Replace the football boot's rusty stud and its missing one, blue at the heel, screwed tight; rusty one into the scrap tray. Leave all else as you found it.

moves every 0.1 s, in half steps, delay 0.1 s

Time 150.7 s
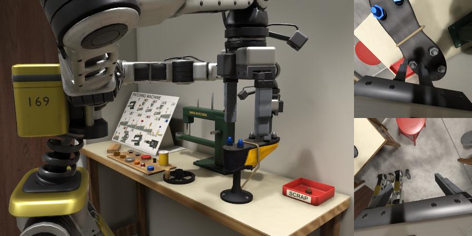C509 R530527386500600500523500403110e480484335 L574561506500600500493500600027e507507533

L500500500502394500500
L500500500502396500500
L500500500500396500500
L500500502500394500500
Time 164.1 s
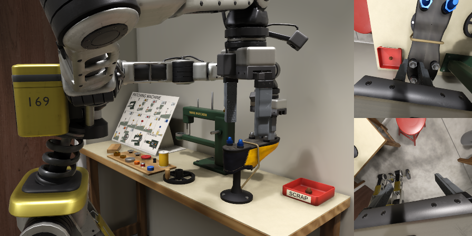C509 R530527386500600500523500403110e480484335 L574561506500600500430500571027e507507533

L500500500500394500500
L500500500500396500500
L500500500500396500500
L500500500500402500500
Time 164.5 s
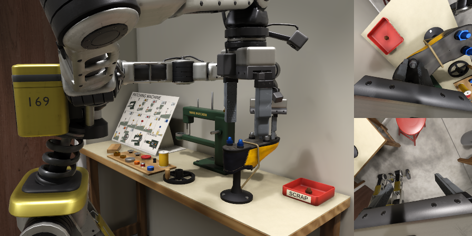C509 R530527386500600500523500403110e480484335 L574561506500600500400500499027e507507533

L500500500500440500500
L500500500500480500500
L500500500500496500500
L500500500500500500473
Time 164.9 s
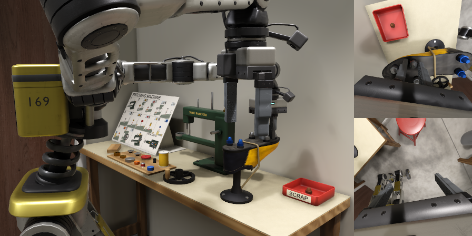C509 R530527386500600500523500403110e480484335 L574561506500600500404500472027e507507533

hold
hold
hold
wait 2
L502500500500544500500
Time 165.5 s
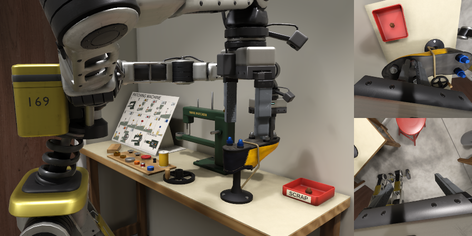C509 R530527386500600500523500403110e480484335 L573561506500600500404500472017e507507533

L502500500500590500500
L502500500500606500500
L502500500500606500500
L502500500500604500500
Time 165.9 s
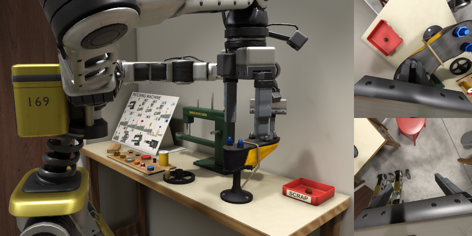C509 R530527386500600500523500403110e480484335 L573561506500600500410500544017e507507533

L500500500500604500500
L500500500500606500500
L500500500500606500500
L500500500500606500500
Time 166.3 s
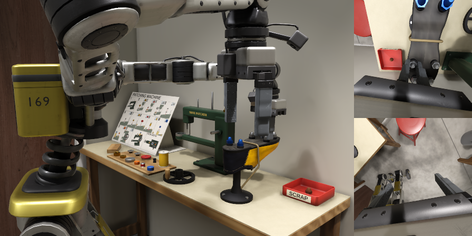C509 R530527386500600500523500403110e480484335 L574561506500600500469500595017e507507533

L500500500500606500500
L500500500500604500500
L500500500500604500500
L500500502500606500500
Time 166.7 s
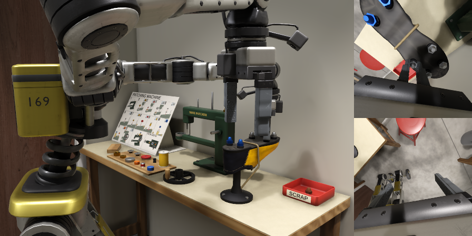C509 R530527386500600500523500403110e480484335 L574562506500600500547500588017e507507533

L500500502500606500500
L500500502500604500500
L502500502500604500500
L502500502500606500500
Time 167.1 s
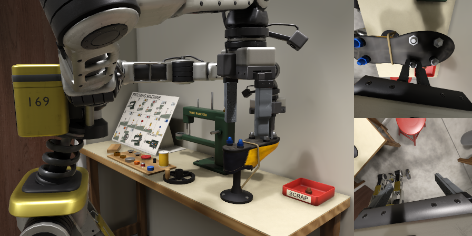C509 R530527386500600500523500403110e480484335 L573562506500600500596500527017e507507534

L502500502500606500500
L502500502500604500500
L502500502500604500500
L502500502500606500500
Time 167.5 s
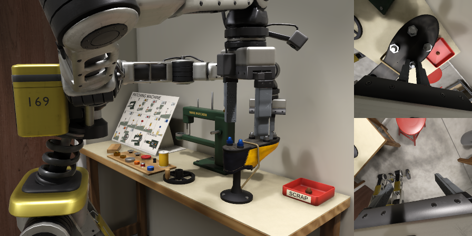C509 R530527386500600500523500403110e480484335 L573562506500600500586500450017e507507534

L502500502500606500500
L502500502500604500500
L502500502500604498500
L502500502500606498500
